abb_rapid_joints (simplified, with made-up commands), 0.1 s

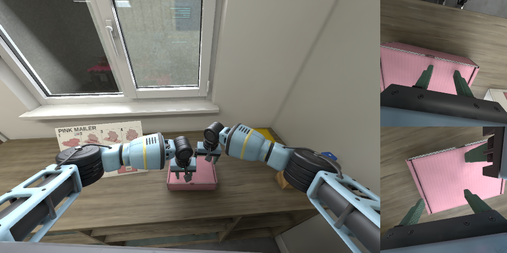R joints 79 16 -83 70 74 -78 51, 526 -60 114, 0 13 -99, -5 99 13, 96. L joints 80 17 -92 86 70 -80 73, 447 43 95, 0 0 -100, -4 100 0, 50. Torso joints 503. Base. Camera 119 3 679, 78 3 -63, 3 -100 0
T_ROB_R: MoveAbsJ [79.1,16.1,-82.8,70.2,74.0,-77.6,50.7], v10, fine, tool0;
T_ROB_R: g_MoveTo 95.8;
T_ROB_L: MoveAbsJ [79.6,16.7,-91.9,85.7,69.6,-80.5,73.3], v10, fine, tool0;
T_ROB_L: g_MoveTo 49.9;
Set_torso [502.7];
Set_base [0.0,0.0,0.0];

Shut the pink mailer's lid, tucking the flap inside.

T_ROB_R: MoveAbsJ [79.5,16.1,-83.9,69.8,74.9,-76.8,50.6], v50, fine, tool0;
T_ROB_L: MoveAbsJ [80.2,17.0,-91.4,86.5,70.3,-81.4,73.5], v150, fine, tool0;
Set_base [0.1,0.0,0.0];
